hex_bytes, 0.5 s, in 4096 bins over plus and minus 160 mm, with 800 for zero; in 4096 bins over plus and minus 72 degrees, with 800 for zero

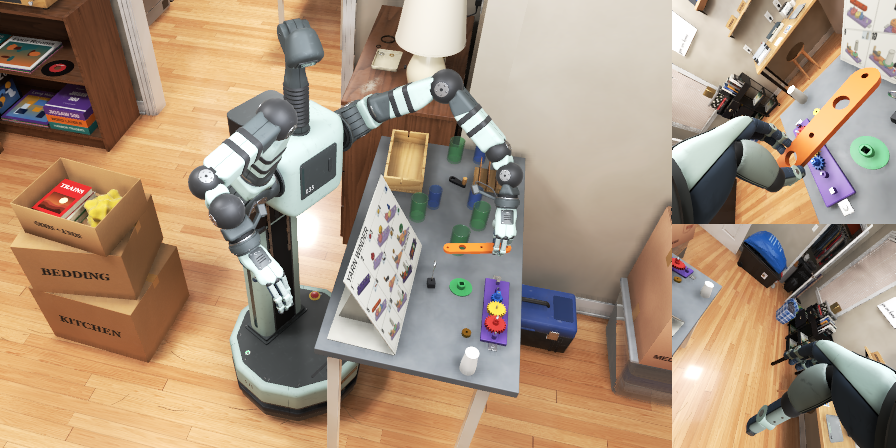R -122 976 775, 0 100 0, 74 0 -67, 81, tips 13 -10 103, 18 89 104, 3 90 105, -11 90 102. L 459 1193 1109, 1 100 0, 7 0 100, 26, tips 13 -20 104, 19 -59 105, 5 -58 104, -9 -36 46. Base. Camera 1382, 1 71 71, 100 -1 0

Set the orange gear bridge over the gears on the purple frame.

801805801800800800000800800800800800800800800800800800800762727993812831527DBD7F47FD7FD8008008008008008008008008008027FC800
